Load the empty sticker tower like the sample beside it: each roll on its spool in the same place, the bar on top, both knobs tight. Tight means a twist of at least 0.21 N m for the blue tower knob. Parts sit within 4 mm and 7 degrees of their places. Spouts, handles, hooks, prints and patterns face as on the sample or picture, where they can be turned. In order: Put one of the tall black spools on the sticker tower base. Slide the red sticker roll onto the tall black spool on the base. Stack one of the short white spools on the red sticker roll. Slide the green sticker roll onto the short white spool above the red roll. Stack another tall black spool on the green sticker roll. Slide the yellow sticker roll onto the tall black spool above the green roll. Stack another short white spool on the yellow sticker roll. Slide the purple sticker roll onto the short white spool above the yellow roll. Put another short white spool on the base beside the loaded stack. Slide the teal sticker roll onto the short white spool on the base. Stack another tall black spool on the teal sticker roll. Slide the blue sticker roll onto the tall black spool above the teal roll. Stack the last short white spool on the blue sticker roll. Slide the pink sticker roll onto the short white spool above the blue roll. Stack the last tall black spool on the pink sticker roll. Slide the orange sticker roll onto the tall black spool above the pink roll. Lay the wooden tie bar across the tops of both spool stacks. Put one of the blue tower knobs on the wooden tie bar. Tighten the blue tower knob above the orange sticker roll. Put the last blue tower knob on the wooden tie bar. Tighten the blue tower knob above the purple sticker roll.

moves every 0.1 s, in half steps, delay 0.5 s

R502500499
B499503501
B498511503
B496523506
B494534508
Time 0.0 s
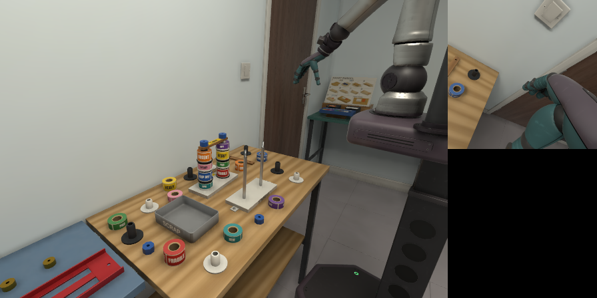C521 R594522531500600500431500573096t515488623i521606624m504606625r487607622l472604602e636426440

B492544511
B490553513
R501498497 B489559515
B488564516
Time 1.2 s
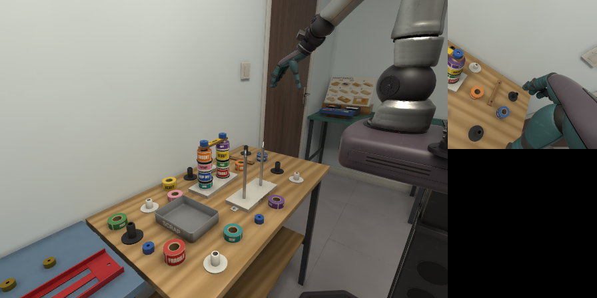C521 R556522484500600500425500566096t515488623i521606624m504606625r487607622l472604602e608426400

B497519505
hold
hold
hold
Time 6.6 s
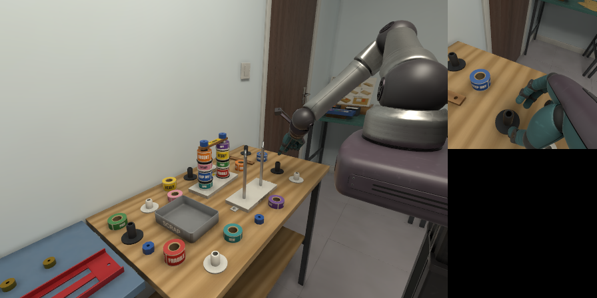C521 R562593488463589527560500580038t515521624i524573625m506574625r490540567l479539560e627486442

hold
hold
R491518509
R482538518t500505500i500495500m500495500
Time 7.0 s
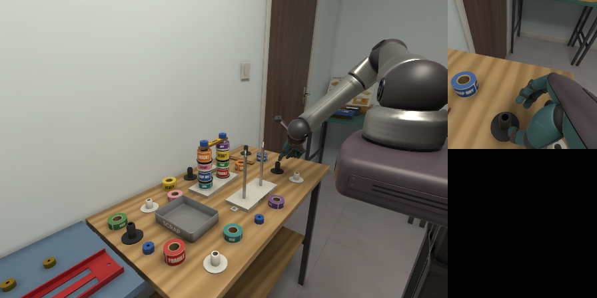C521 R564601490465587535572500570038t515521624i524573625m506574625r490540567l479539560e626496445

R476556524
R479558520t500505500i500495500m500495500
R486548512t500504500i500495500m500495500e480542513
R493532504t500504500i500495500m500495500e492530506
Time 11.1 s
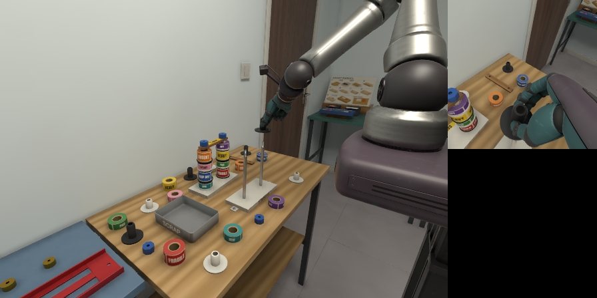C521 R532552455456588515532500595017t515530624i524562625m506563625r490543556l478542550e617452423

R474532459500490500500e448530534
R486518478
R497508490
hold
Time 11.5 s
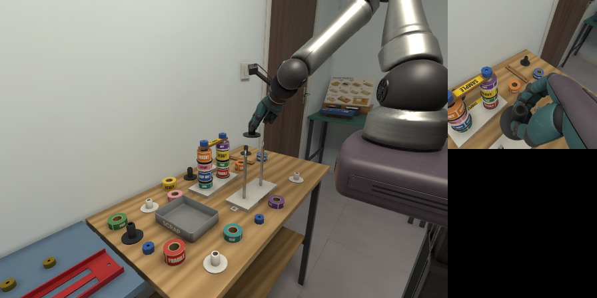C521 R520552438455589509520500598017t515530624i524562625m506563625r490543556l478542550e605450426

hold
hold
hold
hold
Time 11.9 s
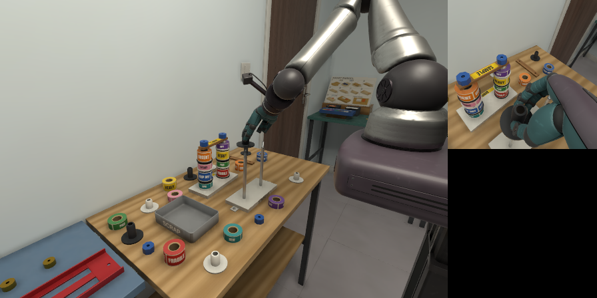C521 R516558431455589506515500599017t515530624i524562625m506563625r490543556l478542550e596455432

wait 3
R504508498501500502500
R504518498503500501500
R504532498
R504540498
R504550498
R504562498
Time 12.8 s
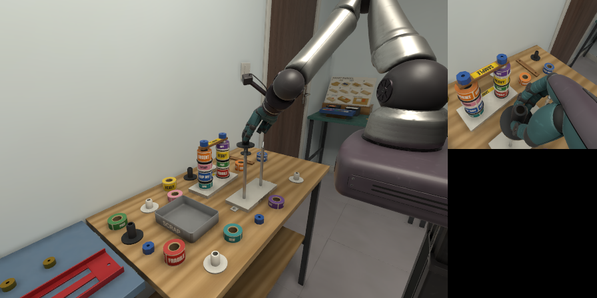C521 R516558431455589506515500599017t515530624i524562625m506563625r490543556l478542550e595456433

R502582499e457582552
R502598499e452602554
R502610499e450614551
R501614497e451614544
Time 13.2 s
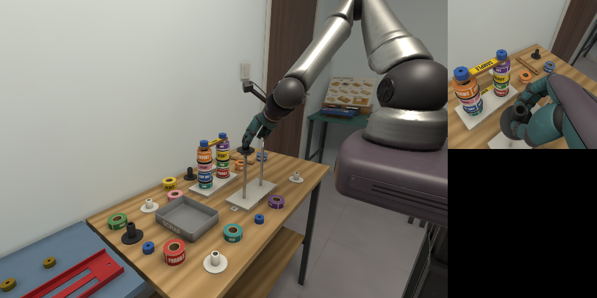C521 R516564431454589507515499599017t515530624i524562625m506563625r490543556l478542550e592460436

R501614497501500502500
R502610499
R504600498
R504584498
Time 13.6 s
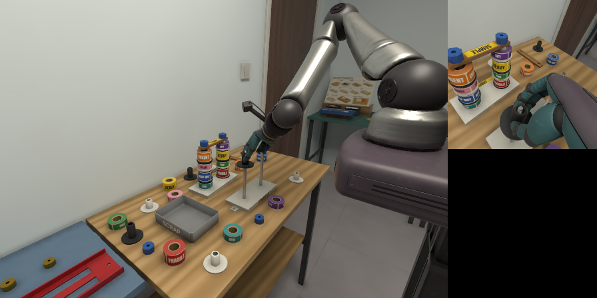C521 R516578432454589507515500599017t515530624i524562625m506562625r490543556l478542550e585472444

R502560499
R502538499t501509498i499495499m500496499e493540504
R502520499t500503499i500498499m500499499
Rt500499500i500501500m500501500
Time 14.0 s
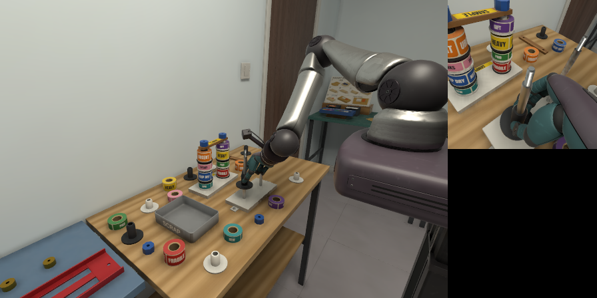C521 R516598432454588507515499599017t515530624i524562625m506562625r490543556l478542550e576492450

Rt500497500i500503500m500503500
Rt500495500i500505500m500505500
Rt500491500i500510500m500510500r500498504l500499504
Rt500493500i500508500m500508500r500499504l500499503
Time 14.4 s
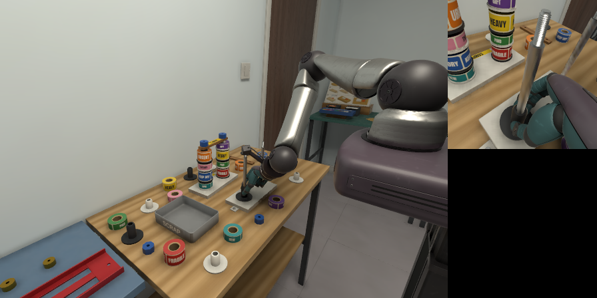C521 R516609431454588507515499599017t515530624i524563625m506562625r490543556l478542550e572503452

Rt500496500r500498507l501498505
R502496499500498500500l501499502
R502482499500492500500r500500503l500500502
R503464501500486500500t500495500i499505500m501505500r500500502l500500502
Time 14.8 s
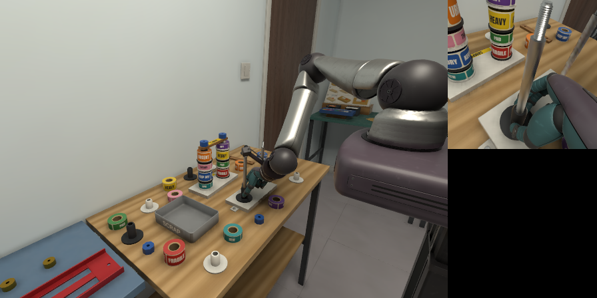C521 R516610431454588507515499599026t515526624i524567625m506567625r490543556l478542551e573505452

R501438502500476500500t500485500i499515500m501515500r500500502
R501418502500466500500r500500502
R501402502500458500500l501500502e568370471
R501394502499456503500r500500501
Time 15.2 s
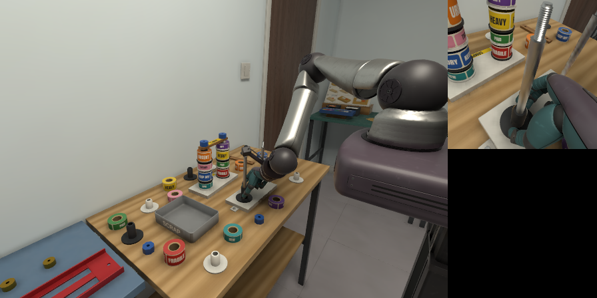C521 R516609431454588507514499599038t515520624i524573625m506573625r490540563l478540556e573505452

R501390502499454503500
R501388502499454503500
R499388498500452500500
R495390494500452500500
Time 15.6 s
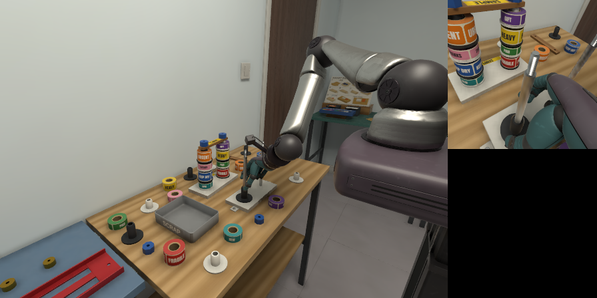C521 R516599432453588500499499600065t515507624i523587625m507587625r490541565l478540558e577492451

R485396483498452501500
R473406469498452501500
R456432451498454501500
R442464436498454501500
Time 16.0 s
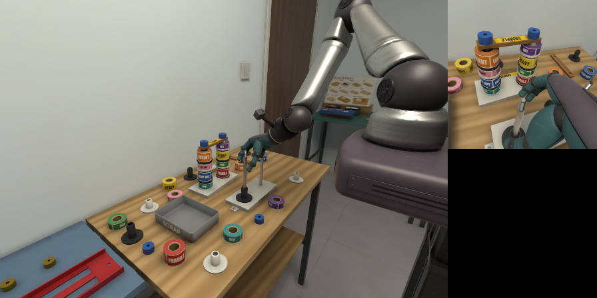C521 R516579432454588487472499596068t515505624i523588625m507588625r490540566l479540559e591467441

R433502427498454501500
R431530428498452501500
R432548429498452501500
R435556432498454501500
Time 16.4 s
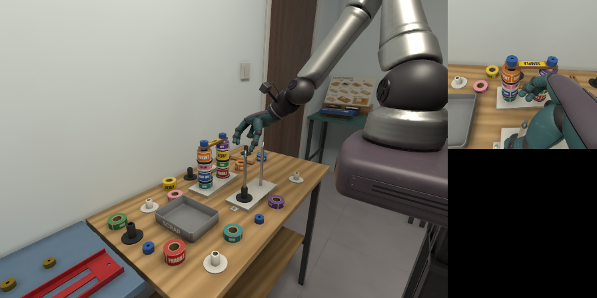C521 R513562428460588474445500584068t515505624i523588625m507588625r490540566l479540559e602448424

R437560431498454501500
R438562433499454503500
R438562433499454503500
R438562433500454500500
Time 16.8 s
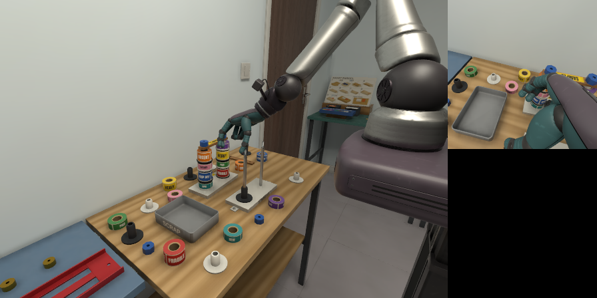C521 R501562415469588463424500565068t515505624i523588625m507588625r490540566l479540559e597449426

R438562433500454500500
R437562431500454500500
R438564433498454501500
R440562432498454501500
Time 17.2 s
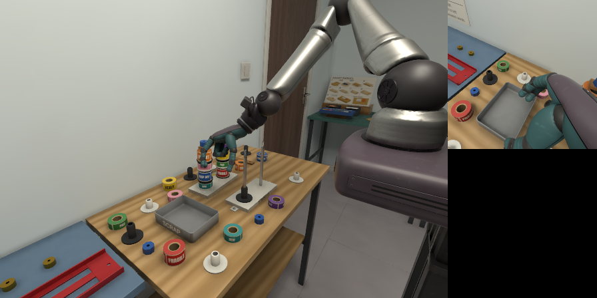C521 R490573403480587455409500540068t515505624i523588625m507588625r490540566l479540559e584463438

R440562432498454501500
R440562432501454502500
R445560438501458502500
R452554446500464500500e425576473
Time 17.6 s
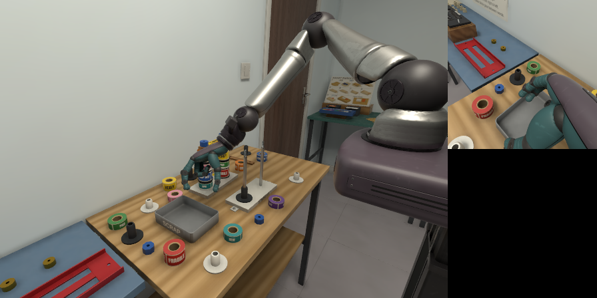C521 R479584391494587451401501513068t515505624i523588625m507588625r490540566l479540559e569478443

R464542460500472500500e445558477
R476532472500480500500e458544479
R488518486501488502500e478526489
R497508495
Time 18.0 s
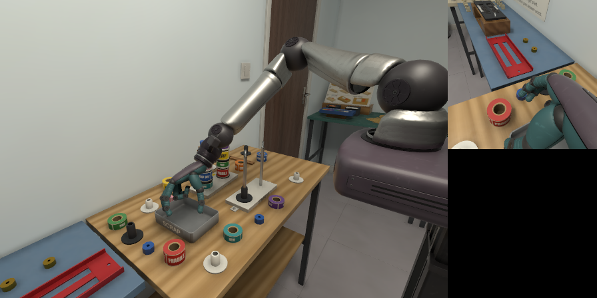C521 R469596379508587451401500484068t515505624i523588625m507588625r490540566l479540559e554494444

hold
hold
hold
hold
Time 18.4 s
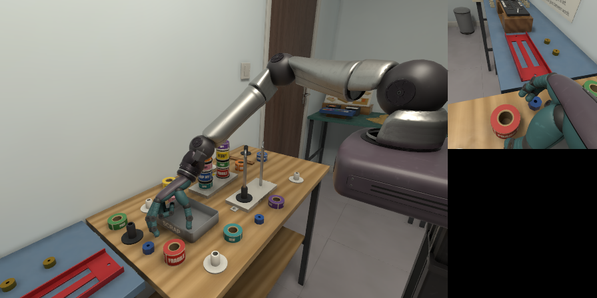C521 R463603372517586453405501468068t515505624i523588625m507588625r490540566l479540559e543506440

R509514486
R513530473498500501500t500506500i500495500m500495500
R515546468
R513550473t500505500i500495500m500495500
R509542482t500505500i500495500m500495500
R506530490i500495500m500495500
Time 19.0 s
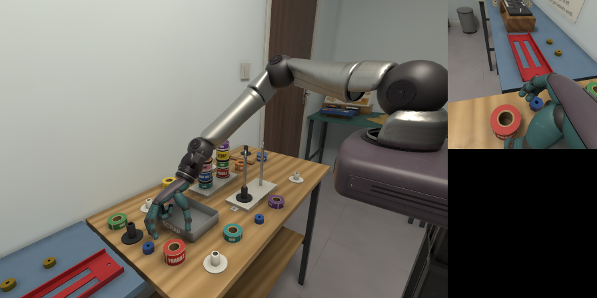C521 R462604372517587453406500467068t515505624i523588625m507588625r490540566l479540559e542507439

Rt500504500i500495500m500495500
R503506501t500499500i500495500m500499500
Rt500501500i501500500
Rt500507500i500499500m500498500r500500499
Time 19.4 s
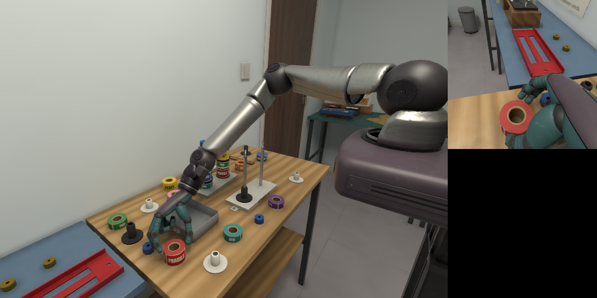C521 R464612367517586452406500467057t515511624i523583625m507583625r490540566l479540559e541513438

Rt501514499i500496500m499495499r500500497l500500497
R502496499t501515498i499494499m499493499
R502482499500508500500i499493499r500500497
R504464500500516500500t501514498i499491499m500491498r500500497l501501498
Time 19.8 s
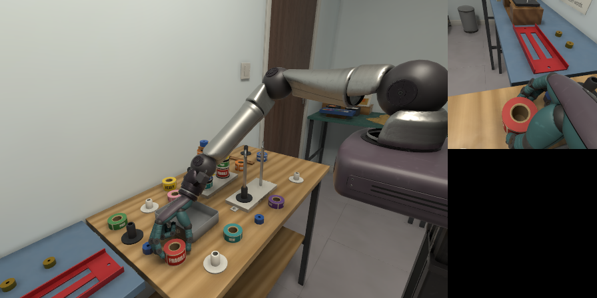C521 R465615366517586452406500467052t515512624i524578625m507579625r490540566l479540559e540516438

R510438506500526500500t500514498l501501498
R515420512500532500500r500500497l501501498
R523408522500540500500t500515498i499493499l500500498
R531406534500544500500t501515498r500501497l500500498
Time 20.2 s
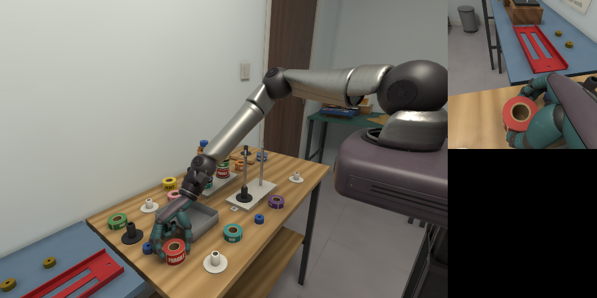C521 R465615367517586452406500467049t515515624i524578625m506579625r490540563l479540557e540516438

R542412546500546500500
R548416554500546500500r500501498l500501498
R553424558500546500500
R556430564500546500500
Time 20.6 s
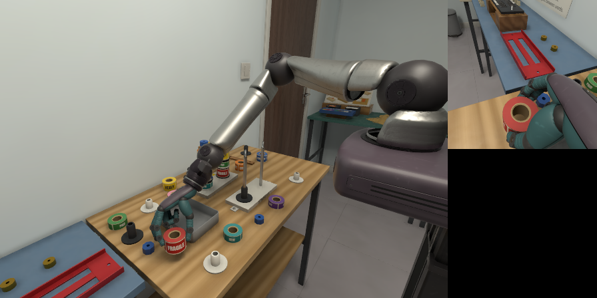C521 R466604368509586450402500482048t515515624i524577625m506579625r490540560l479541554e542505439

R559436566500546500500r500501499
R561440570500546500500
R564442571502546499500
R564446571502544499500
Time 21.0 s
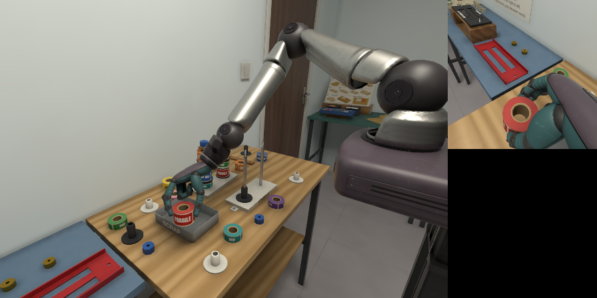C521 R472589376494586450401500511048t515515624i523577625m506579625r490541557l478541552e551485439

R564448571500544500500
R565450572500546500500
R565452572499546498500
R565454572499546498500e566438450
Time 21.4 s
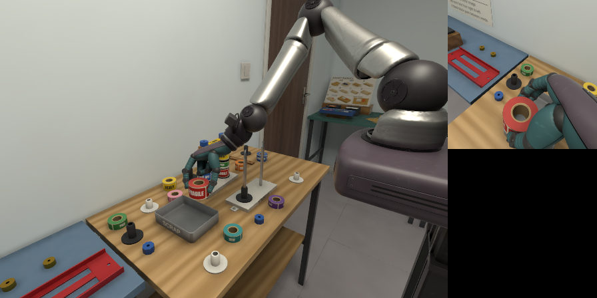C521 R481577388481586454408500538048t515515624i523577625m506579625r490542556l478542551e564470437

R566458574500546500500
R566462576500546500500
R567468578502546499500
R565474577502546499500
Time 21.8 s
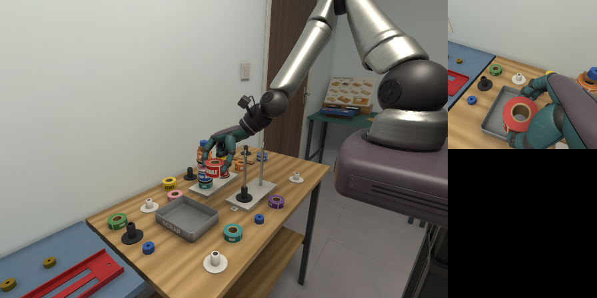C521 R492568401469587461422499562048t515515624i523577625m506579625r490542556l478542551e577457432

R562484572502542499500
R556494564500538500500
R546500550500530500500
R533502537500522500500
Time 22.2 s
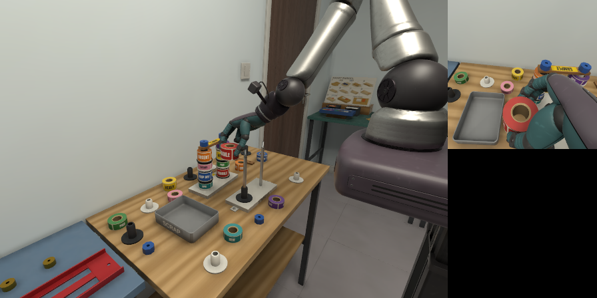C521 R503561415459587471442500582048t515515624i523577625m506579625r490542556l478542551e589447423

R519502519
hold
R504500503
hold
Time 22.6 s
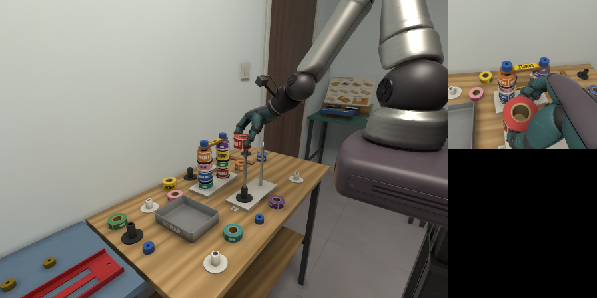C521 R513559428454587483465500593048t515515624i523577625m506579625r490542556l478542551e595441415

hold
R499518498500502500500
R496542497501504502500e487548566
R496578497e479588608
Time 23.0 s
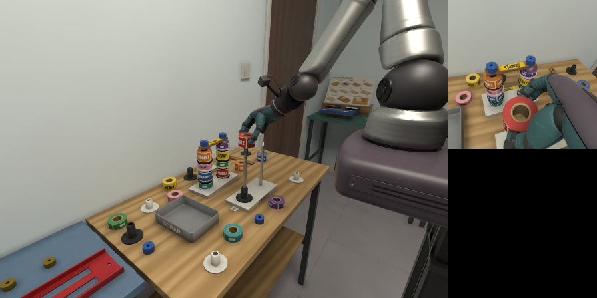C521 R516559432453587486471500596048t515515624i523577625m506579625r490542556l478542551e596440414

R499604498e476620627
R502622499e471642626
R503628496e469650610
R503628496e471652592
R503624496e474644572
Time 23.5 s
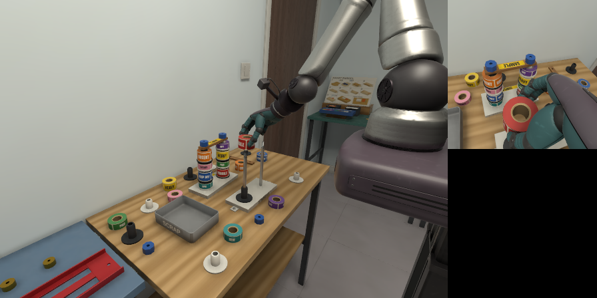C521 R516562432452587487472500596048t515515624i523577625m506579625r490542556l478542551e595443419

R503600496e480616549
R502576499e486586530
R502556499e490562519
R502548499e491554514
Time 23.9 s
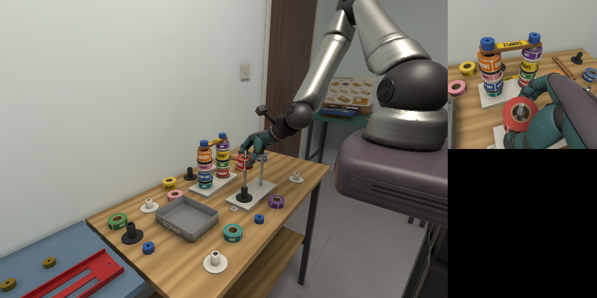C521 R515582432452587487473499596048t515515624i523577625m506579625r490542556l478542551e590466440

R502540499
R502530499t500511499i499494499m500494499r500501499
R502518499t500504500i500498500m500498500r500501500
R501508497t500499500i500501500m500501500r500499500
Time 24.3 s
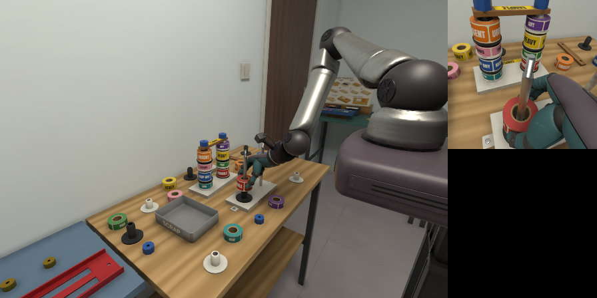C521 R515601432452587487473499596048t515515624i523577625m506579625r490542556l478542551e586488450

Rt500497500i500504500m500503500r500499500
Rt500495500i500505500m500505500
Rt500491500i500510500m500510500r500499504l500500503
Rt500494500i500507500m500507500l500499503
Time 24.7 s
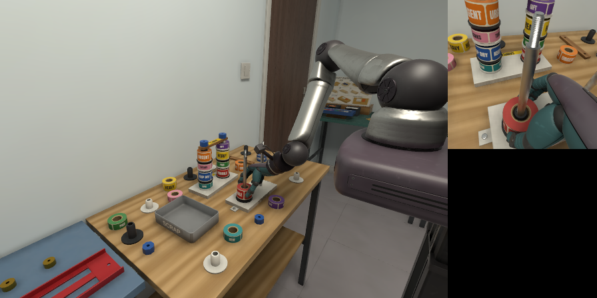C521 R516609432452587487473499596048t515515624i523577625m506579625r490542556l478542551e585496453

Rr500499507l501498506
R504498500
R518492504500496500500r500500504l500500503
R538484507500492500500l500500502
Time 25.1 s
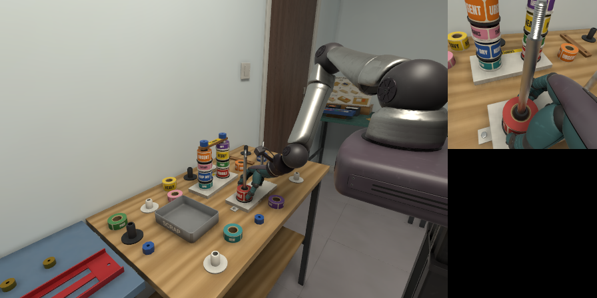C521 R516610432452587487473499596055t515511625i523581625m506582625r490542556l478542551e585497453

R563470508500488500500r500500502
R578460498500484500500t501505500i500495500m500494500l500499502
R565454464500480500500t501511500i500489500m500488500
R536454427500478500500t500511500i500488500m500488500
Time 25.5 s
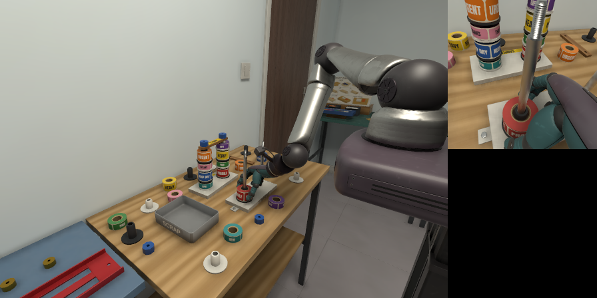C521 R516610432452587487473499596068t514505625i523588625m506589625r491540563l479540557e585497453

R495464399500478500500t500510500i500494500m500495500e484492499
R467476389500478500500t500503500i500495500m500495500
R448486387498476501500t500503500
R439490387498476501500t500501500i500498500m500499500
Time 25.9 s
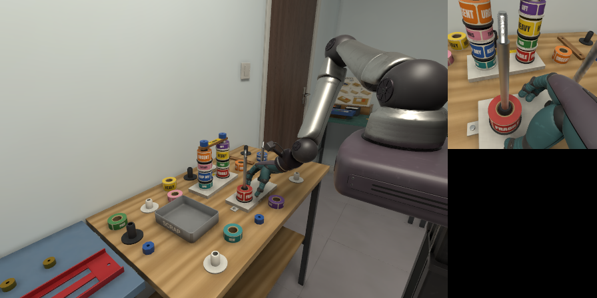C521 R524606433453587484467499594066t515506625i523587625m506587625r491540566l479539559e595490451

R436492389500476500500t500507499i500496499m500497499r500500499l500500499
R434492390500478500500t500502500i500498500m500498500r499500500
R436494389500478500500i500501500m500499500
R437498391500478500500t500498500i500502500l501500500e385540479
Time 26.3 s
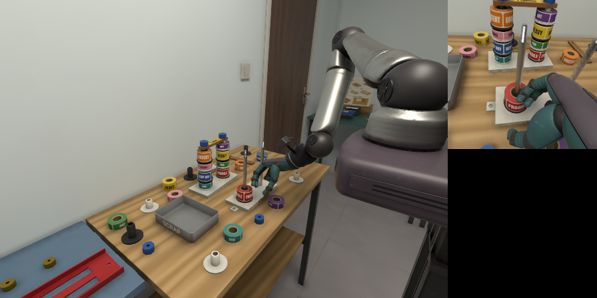C521 R527599418455587478455499589043t515518625i523576626m506576625r491540566l478539560e595487450

R435502392500476500500m500501500e390542469
R436508394500478500500
R440518403498478501500
R449526418498482501500
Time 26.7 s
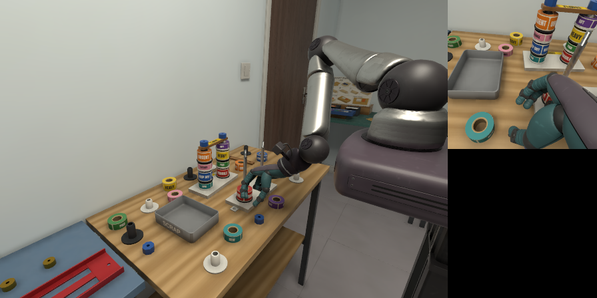C521 R516598398459587472442500582035t515522624i523571625m506572625r490540566l478539559e576493451

R463532442500486500500
R476530463500490500500
R488522481500494500500
hold
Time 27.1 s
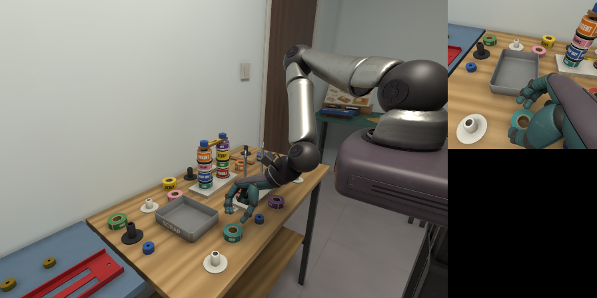C521 R504598379464587466432500573038t515520624i523573625m506573625r490540566l479539559e555500446

R502502499
hold
hold
hold
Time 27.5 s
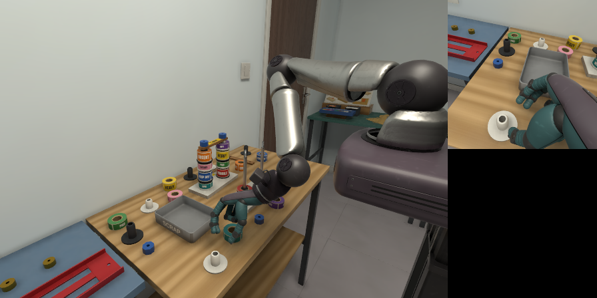C521 R497603367467587463425500566038t515520624i523573625m506573625r490540566l479539559e543507439

R493512490
R484528479t500505500i500496500m500495500
R482544473
R484548479i500496500m500495500e481556485
R491540487t500504500i500496500m500495500e488544490
R497528495i500496500m500495500
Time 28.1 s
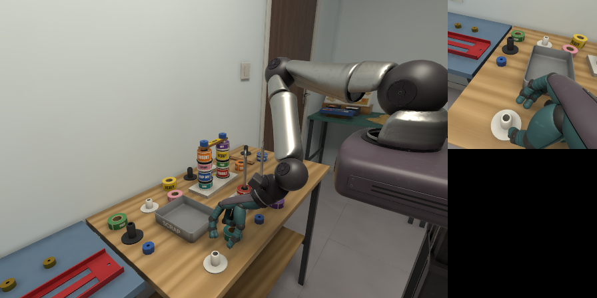C521 R496605366468587462424500565038t515520624i523573625m506573625r490540566l479539559e542508439

R501514497t500504500i500496500m500495500
Rt500504500i500496500m500495500
R502500499t500504500i500496500m500495500
Rt500499500i500496500m500501500
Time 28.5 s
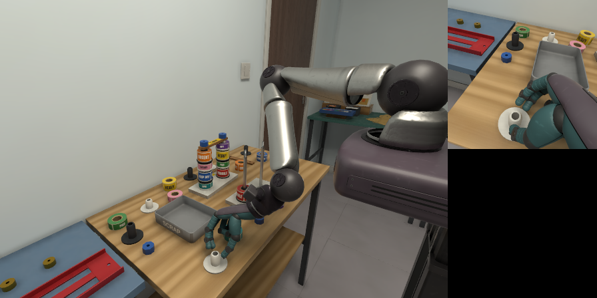C521 R493611362468587462424500565029t515525624i523569625m506568625r490540566l479539559e538515436

Rt500502499i500501500m500499499
R503496501t500508498i500499499m500496498r500500499
R504480503500502500500t500511497i499497499m500494498r500500497l500500497
R505458509501506502500l501500497
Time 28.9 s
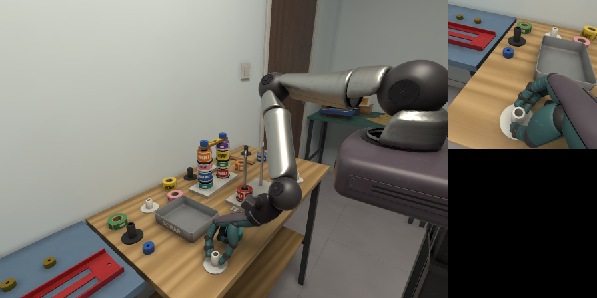C521 R492615362468587462424500565020t515528624i523564625m506563626r490540566l479539559e537519435

R510434524500510500500i499496499r500500497
R518418543502514499500r500500497l501501497
R526406563502516499500i500495499e562408538
R531404576502518499500t501509498r500500497l500500498
